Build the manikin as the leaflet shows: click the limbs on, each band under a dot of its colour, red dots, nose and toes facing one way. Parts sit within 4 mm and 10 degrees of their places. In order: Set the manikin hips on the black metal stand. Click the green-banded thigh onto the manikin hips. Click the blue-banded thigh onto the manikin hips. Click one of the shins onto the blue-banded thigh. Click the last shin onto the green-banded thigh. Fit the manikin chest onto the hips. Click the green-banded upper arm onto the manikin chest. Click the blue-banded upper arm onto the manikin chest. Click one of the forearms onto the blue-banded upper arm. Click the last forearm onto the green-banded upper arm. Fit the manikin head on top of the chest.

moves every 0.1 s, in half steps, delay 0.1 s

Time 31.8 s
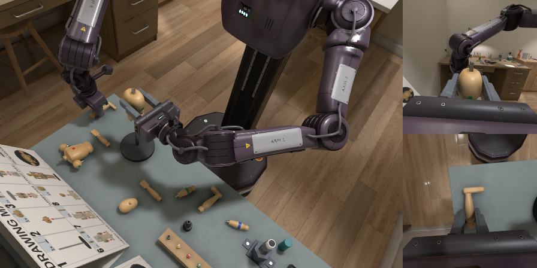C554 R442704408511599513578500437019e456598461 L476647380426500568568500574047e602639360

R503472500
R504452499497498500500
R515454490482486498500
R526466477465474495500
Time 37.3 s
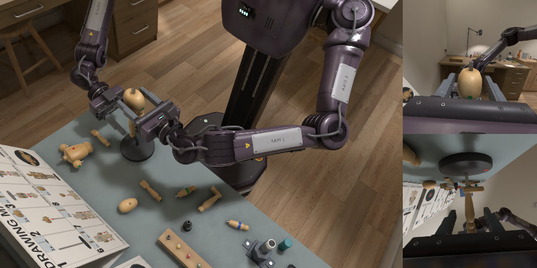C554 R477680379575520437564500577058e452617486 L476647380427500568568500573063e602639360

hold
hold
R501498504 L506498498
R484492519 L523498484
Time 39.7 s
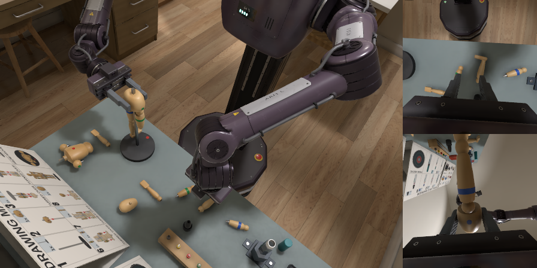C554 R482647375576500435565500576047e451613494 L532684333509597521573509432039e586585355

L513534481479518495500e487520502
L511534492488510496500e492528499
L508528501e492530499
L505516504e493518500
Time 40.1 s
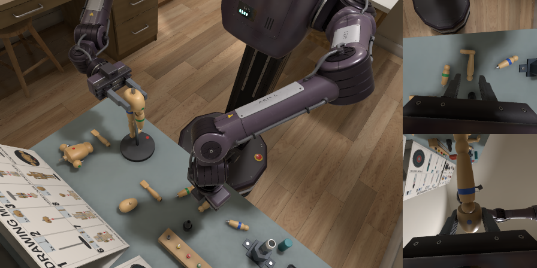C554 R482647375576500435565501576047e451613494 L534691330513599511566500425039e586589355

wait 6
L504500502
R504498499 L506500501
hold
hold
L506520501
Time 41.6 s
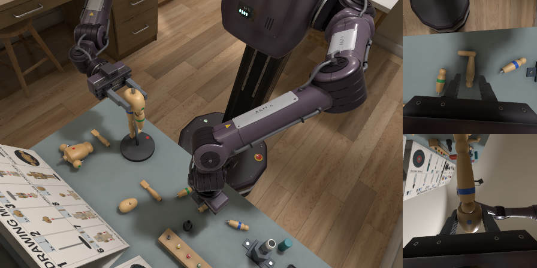C554 R482647375576500435565501576047e451613494 L535700331513599511566500425039e586596354

L507520503501500502462
L505510504
L504502502500500500500
hold
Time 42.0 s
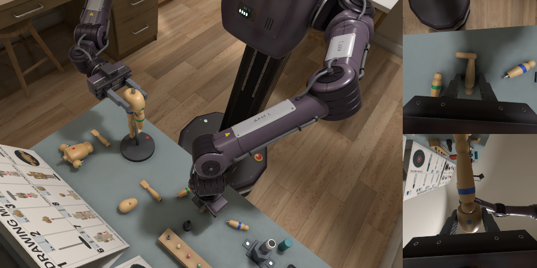C554 R482647375576500435565501576047e451613494 L535704331512599511566500425039e586598354

hold
hold
L503496500
L503474500
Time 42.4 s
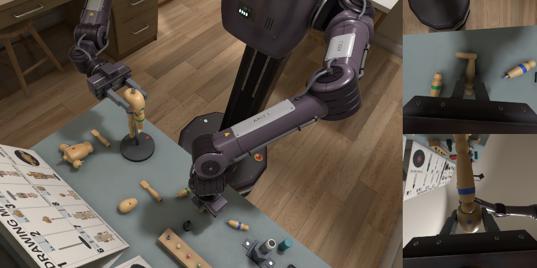C554 R482647375576500435565501576047e451613494 L535704331513599511566500425019e585598354

L501450502500502503500
L488438504499512516500
L471438508501524529500
L456448514501532540500
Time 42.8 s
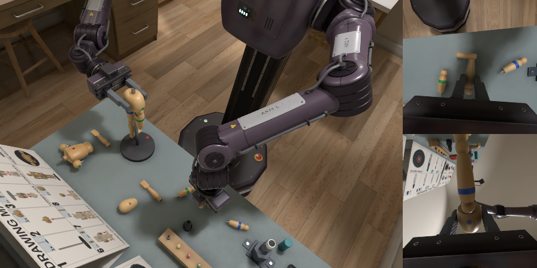C554 R482647375576500435565501576047e451613494 L533694332505599510561505421019e594590351

L446460521500534546500
L439468528500534549500
L435474533501534550500
L435484540502532552500
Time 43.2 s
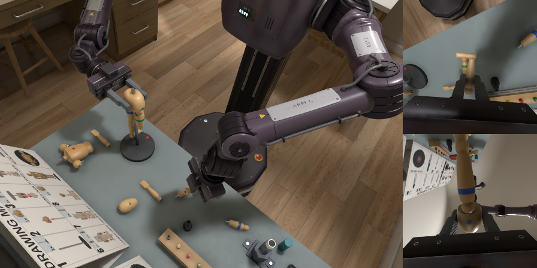C554 R482647375576500435565501576047e451613494 L520685337473596513533521408019e607590349

L437490546504532551500
L439496550502532552500
L444500553502530552500e517542496
L453502555502532552500
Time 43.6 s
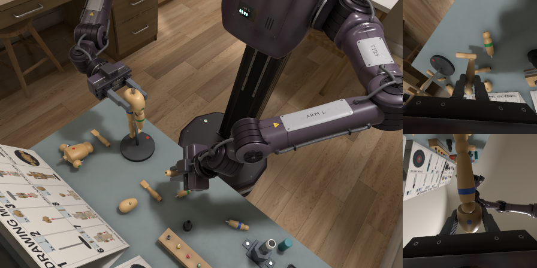C554 R482647375576500435565501576047e451613494 L505683347444579524499529404019e613598348

L459504553502532552500
L465504551502532552500
L468502549501532550500
L472502547500532549500
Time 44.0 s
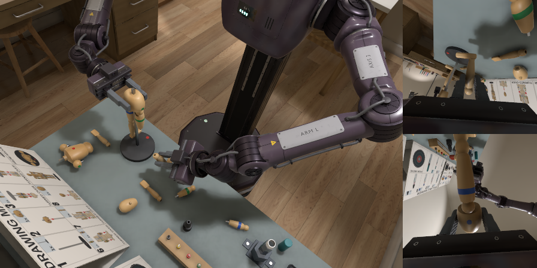C554 R482647375576500435565501576047e451613494 L496684358426553541465523409019e613610348

L476502543500532546500
L480500541500530542500
L479498539500524534500
L473498538500516524500
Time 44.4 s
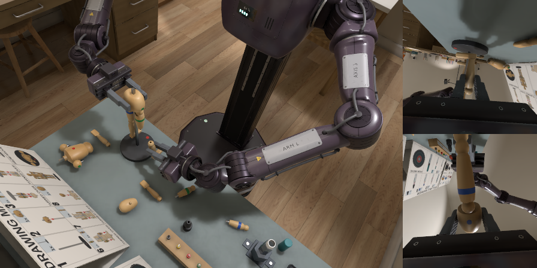C554 R482647375576500435565501576047e451613494 L490684367424527559440506420019e606621351

L469498536500508514500
L472498529
L479498522
L489498512500500500500
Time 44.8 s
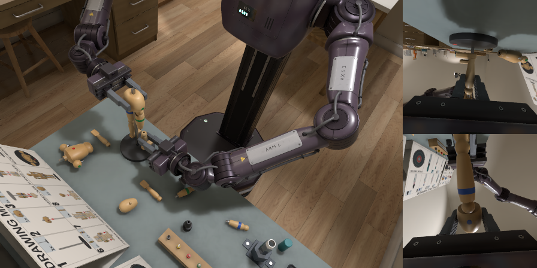C554 R482647375576500435565501576047e451613494 L483684374426520564435500424019e600625354

hold
hold
hold
hold
L503496498497500500500
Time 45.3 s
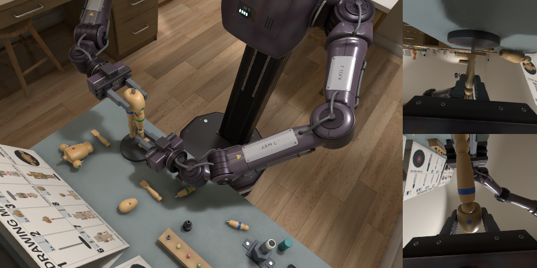C554 R482647375576500435565501576047e451613494 L482684375426520564435500424019e599625354

L504494495497498500500
L505492497
L504490499
L503488500
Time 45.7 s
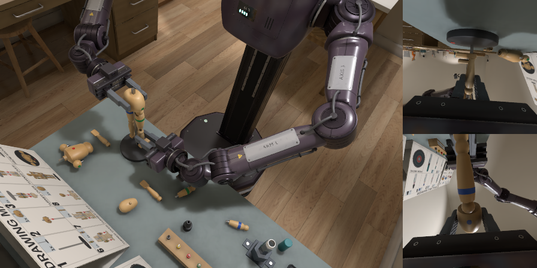C554 R482647375576500435565501576047e451613494 L482683375425522563436500423019e600624353

L502488503
R504500499 L502486503
R504504499 L504484502
R504508499 L504484502
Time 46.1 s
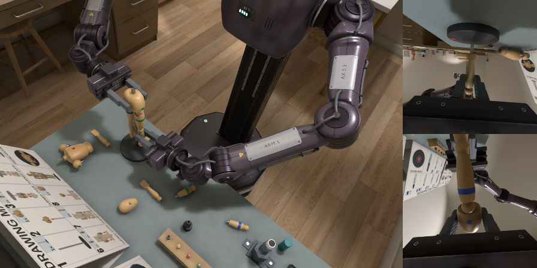C554 R482647375576500435565501576047e451613494 L482681375425522563436500423019e601622352

R503512500 L502484503
R503516500 L501482502
R504520499 L500478503
hold
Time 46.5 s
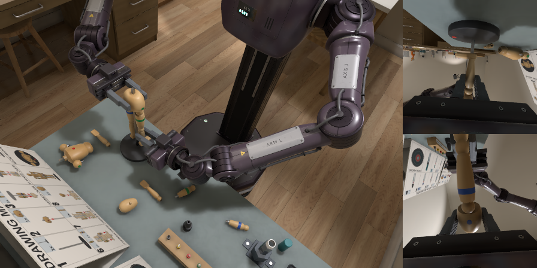C554 R482647375576498435565501576047e451614494 L482680375425523562436501423019e601621352

hold
R504520499 L498480504
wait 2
R504514499 L498484504
R504510499 L498490504
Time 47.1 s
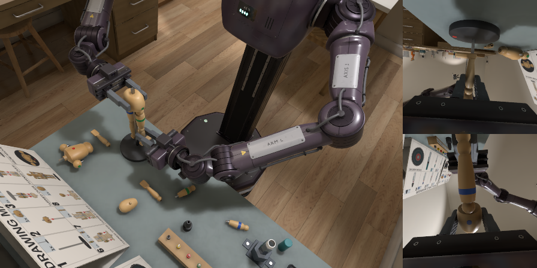C554 R482647375576498435565502576047e451614494 L482680375425523562436501423019e601621352

R504504499 L498494504
R504498499503500500516 L500498503501500504516
L501500502500500503500
hold
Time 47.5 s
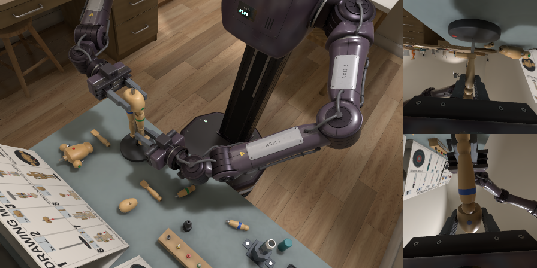C554 R482647374576500435565501576047e451613494 L482680375425521563436501423019e601622352

hold
hold
hold
R499498506 L506498498
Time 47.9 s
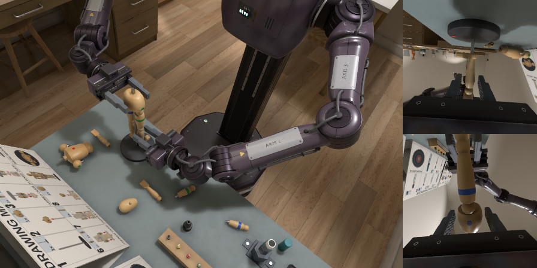C554 R482647374576500435565501576063e451613494 L482680375425521563436500423035e601622352

R484498519 L521494485
R466500531503502500500 L538490471500498497500
R446510535514508500500 L539492468500490483500
R435524533525516497500 L530498469500480468500
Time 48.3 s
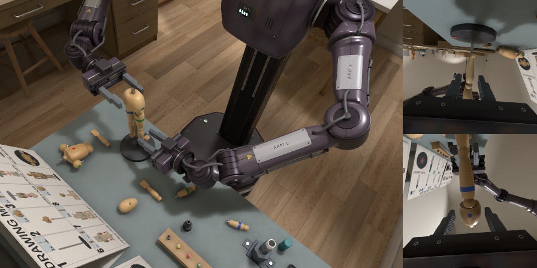C554 R474648380574503433567497574063e451611499 L488679370424526560439504421035e607618350

R435538516535524498500 L524510471499470460500
R442550497545530498504 L525520473498464455500
R453556484549534497500 L530522469495460455500
R456560479549536497500 L536524465494458456500
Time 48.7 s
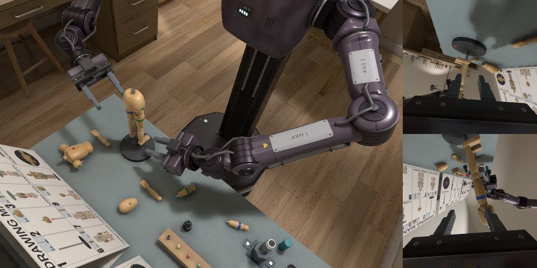C554 R460659380558524422581474553063e451608503 L493683363424552539466519408035e614609348

R458560475548536498500e494482470 L546522461493458459500
R460560474547536501500e493486461 L553520461494456460500
R462556473547536501500e495490455 L561516458493456461500e504468499
R466552475547538501500e496488445 L565512457491456460500e496460501
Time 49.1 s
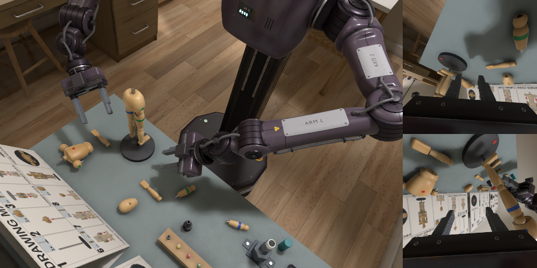C554 R451673374537553424590460516067e450605496 L505688354436576511505519402035e618602348

R468544478546538502500 L565502460493456461500
R471540483546538502500 L566500466493458461500
R472530488544540501500 L558494472495462465500
R477524492544538501500 L547494477497468468500
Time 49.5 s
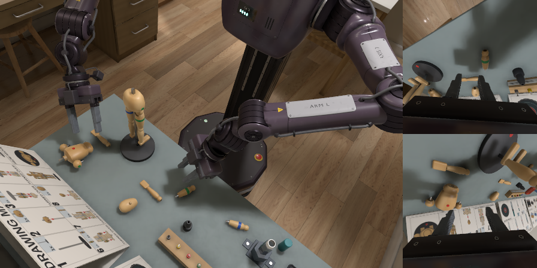C554 R444682370516578439589462475067e450602483 L518688346459591490540508409035e615595348

R481518497543536499500 L535500483498474472500
R484512501542536497500 L522510490500480478500
R488508504539532497500 L508520494
R492506506535528498500 L499524498500498497500
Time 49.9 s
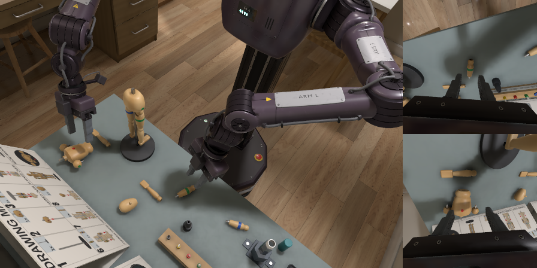C554 R439686370504593464577474442067e454598465 L523690343476596484553500415035e609593348

R496506505529522499500 L499516498
R500510503522518500500
R501520502512510499500
R502524499
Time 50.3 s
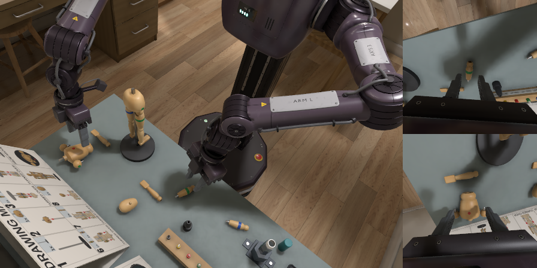C554 R438689370501598480568484428067e460599453 L523692342476596485554500416035e607595348

R500516500
R501504502
hold
hold
R502518499 L497518500
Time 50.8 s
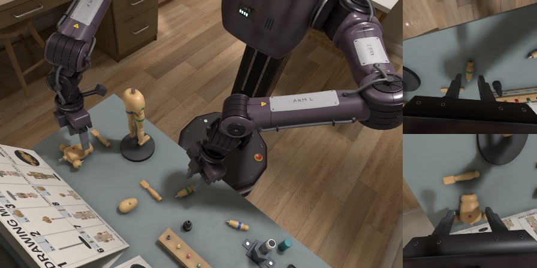C554 R438691370501598480568484428067e461600452 L523692342476596485553500415035e607594348

R502538496 L491538497500498500500
R503546493 L489544495
R501540494 L491538494
R504528495 L493530497
